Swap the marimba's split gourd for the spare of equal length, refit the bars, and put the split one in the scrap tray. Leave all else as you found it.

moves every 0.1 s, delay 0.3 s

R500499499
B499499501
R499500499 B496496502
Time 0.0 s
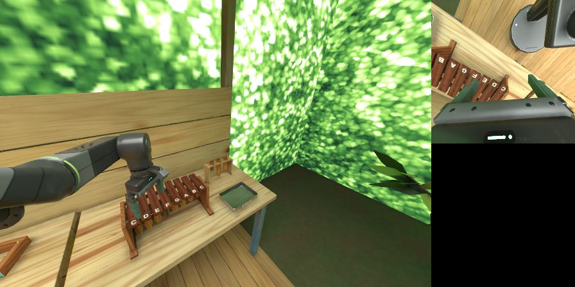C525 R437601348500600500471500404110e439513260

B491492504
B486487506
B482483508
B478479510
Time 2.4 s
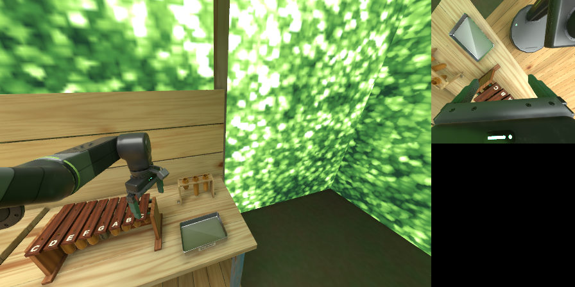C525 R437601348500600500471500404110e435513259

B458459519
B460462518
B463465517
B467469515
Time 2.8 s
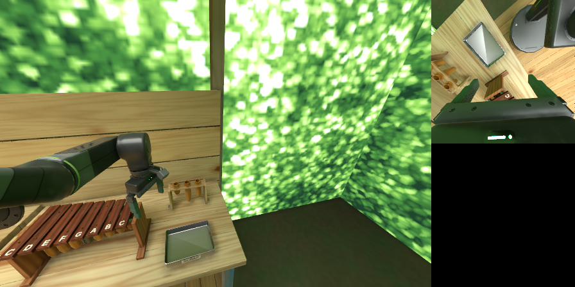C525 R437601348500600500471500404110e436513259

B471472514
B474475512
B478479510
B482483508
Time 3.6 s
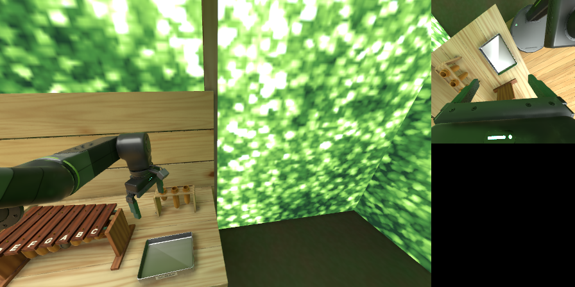C525 R436601348500600500471500404110e437513260

hold
hold
hold
R496501498502500500460
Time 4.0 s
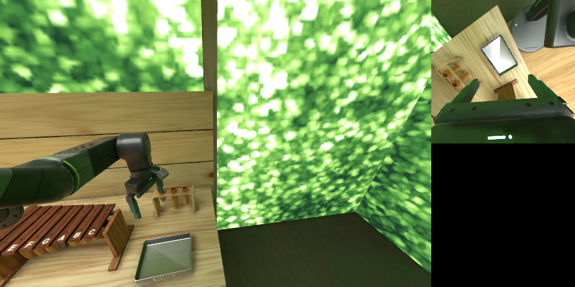C525 R437601348500600500471500404110e439513260

R490504497504499500460
R481507495507498499460
R473511494510498499460
R464514493514497499460
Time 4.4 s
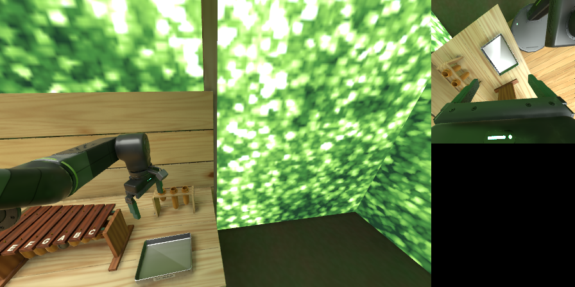C525 R435602348500600502471502404110e438513260

R458517492516497499466
R455518490517497499500
R454518491518496498500
R454518491518496498500
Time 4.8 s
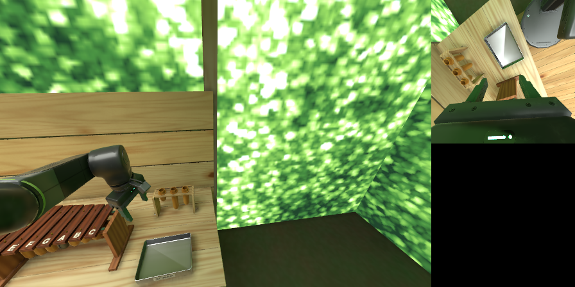C525 R422607346501598519475519405064e439512253

R453518491518496499500
R453518491518496499500
R453518491518496499500
R452518491518496499500
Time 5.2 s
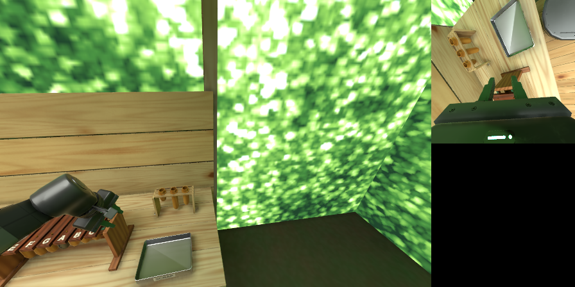C525 R403615342503590544481544412036e439512249

R452518490518495499500
R452518490518495500500
R452517490518496500500
R452517491518496499500
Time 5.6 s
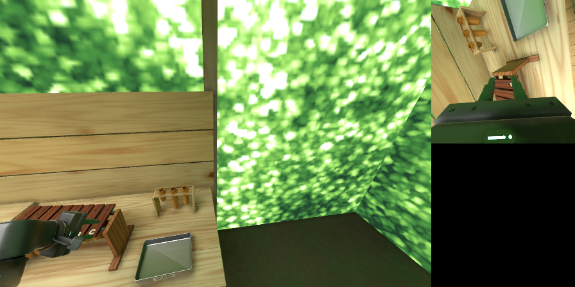C525 R382623338502575567487566426036e429513255

R452516491518495499500
R453516490518495499500
R453515489518496499500
R453515489518496499500
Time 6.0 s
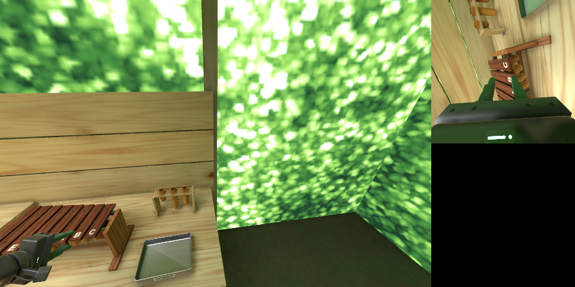C525 R361631333498554584493584446036e407520264

R454515488518496499500
R455515488518496499500
R456515488517496498500
R462513490514497499500
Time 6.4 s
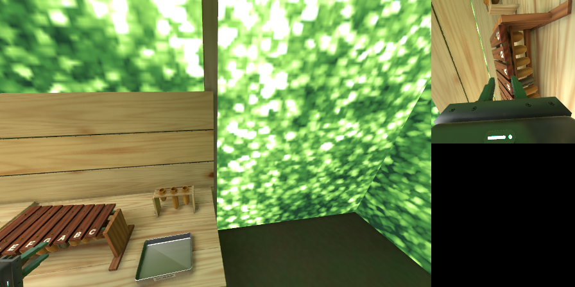C525 R341638328493529595497595470036e381534266

R470509492512497499500
R480506494508498499500
R489504497505499500500
R496501499
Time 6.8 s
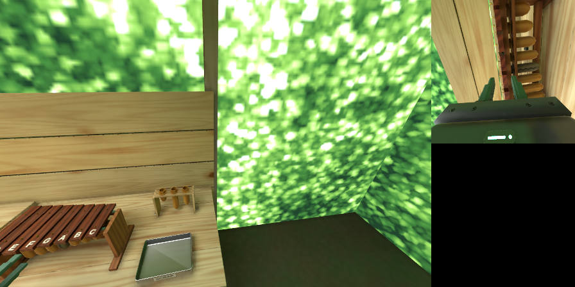C525 R322644323489506599499600493036e360553264

hold
hold
hold
hold
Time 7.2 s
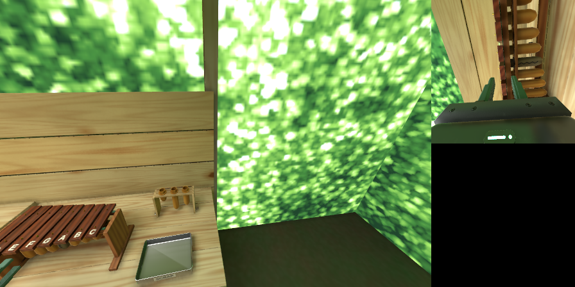C525 R318646322487500599500600500036e354560263

hold
hold
R501498499
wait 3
R501499507500499500500
R500499514
